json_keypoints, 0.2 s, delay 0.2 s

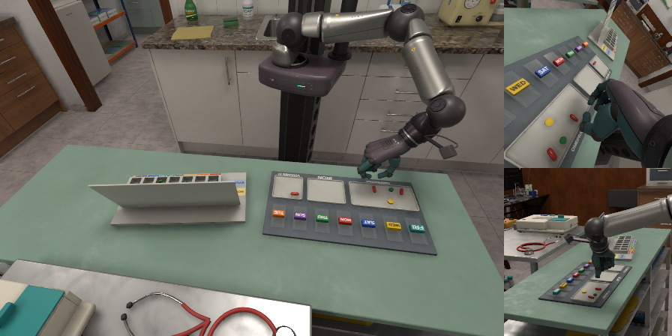R 379 410 861, 0 0 -100, 49 -87 0, 7, tips 17 31 106, 18 63 108, 6 43 74, -10 40 66, -21 39 60. Base. Camera 988 385 1414, -61 -38 -69, -50 87 -4
{"arm": {"points": [378.5, 410.4, 980.7, 371.9, 421.6, 860.6, 385.3, 398.0, 860.7], "thumb": [17.3, 30.9, 106.3], "index": [17.7, 62.7, 108.0], "middle": [6.1, 43.5, 74.1], "ring": [-9.6, 40.2, 65.7], "little": [-21.4, 38.8, 59.8]}, "base": [0.0, 0.0, 0.000]}

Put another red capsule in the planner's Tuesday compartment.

{"arm": {"points": [373.1, 421.5, 971.8, 365.9, 433.2, 851.8, 379.4, 409.4, 851.8], "thumb": [17.2, 31.0, 106.3], "index": [17.4, 62.5, 107.9], "middle": [5.8, 43.7, 73.7], "ring": [-9.7, 40.1, 65.6], "little": [-21.1, 39.0, 59.4]}, "base": [-0.1, 0.1, 0.000]}
